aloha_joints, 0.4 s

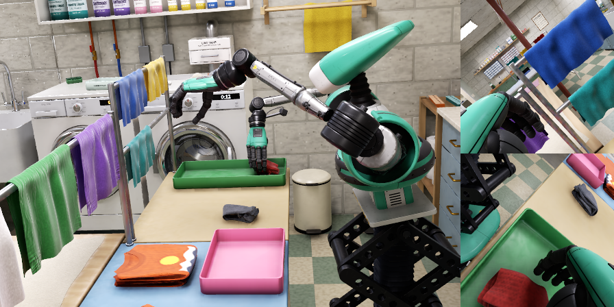R joints 62 99 -56 113 123 -77 -76, 364 -377 47, -1 -13 -99, 5 99 -13, 68, tips 15 5 125, 21 88 126, 4 88 125, -13 89 122, -28 91 109. L joints 149 59 -104 108 84 -60 42, 556 175 371, 41 -10 -91, -88 22 -42, 32, tips 15 -23 124, 21 -70 125, 4 -71 126, -12 -71 122, -27 -74 109. Torso joints 201. Base. Camera 369 1550 675, 6 -96 -29, -100 -4 -8
[2.600, 1.032, -1.807, 1.891, 1.471, -1.045, 0.733, 0.34, 0.015, -0.023, 0.124, 0.021, -0.070, 0.125, 0.004, -0.071, 0.126, -0.012, -0.071, 0.122, -0.027, -0.074, 0.109, 1.089, 1.734, -0.976, 1.975, 2.139, -1.335, -1.331, 0.71, 0.015, 0.005, 0.125, 0.021, 0.088, 0.126, 0.004, 0.088, 0.125, -0.013, 0.089, 0.122, -0.028, 0.091, 0.109, 0.201, 0.000, 0.000, 0.000]

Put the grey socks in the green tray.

[2.599, 1.032, -1.807, 1.891, 1.471, -1.044, 0.734, 0.34, 0.015, -0.023, 0.124, 0.021, -0.070, 0.126, 0.004, -0.070, 0.125, -0.012, -0.071, 0.122, -0.027, -0.074, 0.109, 1.121, 1.736, -0.933, 1.953, 2.203, -1.395, -1.313, 0.71, 0.015, 0.006, 0.125, 0.021, 0.088, 0.126, 0.004, 0.088, 0.125, -0.013, 0.088, 0.121, -0.028, 0.091, 0.109, 0.201, 0.000, 0.000, 0.000]
